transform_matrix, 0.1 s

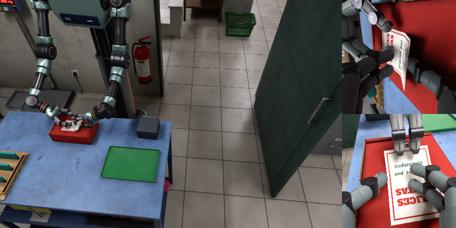R 523 -8 96, 4 89 -45, 100 -4 2, 28, tips 0 -24 145, 12 23 147, -12 20 146. L 537 52 101, 7 -82 -57, -5 57 -82, 15, tips 0 18 147, 12 -14 147, -12 -14 147. Base. Camera 1300 789 1248, -63 -15 -77, -21 98 -2
right matrix: -0.002 0.999 0.042 0.523 0.454 -0.036 0.890 -0.008 0.891 0.021 -0.453 0.096; gripper: 0.028; thumb: 0.000 -0.024 0.145; index: 0.012 0.023 0.147; middle: -0.012 0.020 0.146
left matrix: -0.996 -0.049 0.073 0.537 -0.088 0.570 -0.817 0.052 -0.001 -0.820 -0.572 0.101; gripper: 0.015; thumb: 0.000 0.018 0.147; index: 0.012 -0.014 0.147; middle: -0.012 -0.014 0.147
base: 0.000 0.000 0.000

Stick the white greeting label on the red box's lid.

right matrix: 0.021 0.999 0.032 0.520 0.467 -0.038 0.884 -0.008 0.884 -0.003 -0.467 0.085; gripper: 0.036; middle: -0.012 0.036 0.150
left matrix: -0.996 -0.052 0.072 0.538 -0.089 0.573 -0.815 0.058 0.001 -0.818 -0.576 0.102; gripper: 0.013; thumb: 0.000 0.017 0.146
